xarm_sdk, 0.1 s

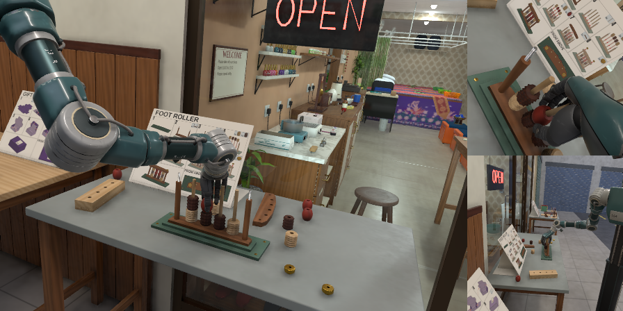R 74 -602 91, 1 -4 -100, 96 -26 2, 29, tips 15 24 124, 21 68 126, 4 68 125, -12 62 122, -27 65 109. Base. Camera -784 -303 504, 88 -38 -28, -37 -93 9
arm.set_servo_cartesian([73.6, -602.3, 90.8, 178.7, 1.7, 74.7])
arm.set_gripper_position(255)
arm.move_thumb(14.8, 24.0, 124.4)
arm.move_index(21.3, 68.1, 125.6)
arm.move_middle(4.0, 67.6, 125.1)
arm.move_ring(-12.5, 62.1, 121.8)
arm.move_little(-27.1, 64.5, 109.4)
base.move(0.0, 0.0, 0.0)

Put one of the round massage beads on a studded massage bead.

arm.set_servo_cartesian([73.5, -602.3, 90.8, 178.7, 1.7, 74.7])
arm.set_gripper_position(127)
arm.move_thumb(14.9, 26.9, 124.4)
arm.move_index(21.4, 66.1, 125.6)
arm.move_middle(4.0, 66.7, 125.0)
arm.move_ring(-12.5, 62.0, 121.9)
arm.move_little(-27.0, 64.5, 109.4)
base.move(0.0, -0.2, 0.0)
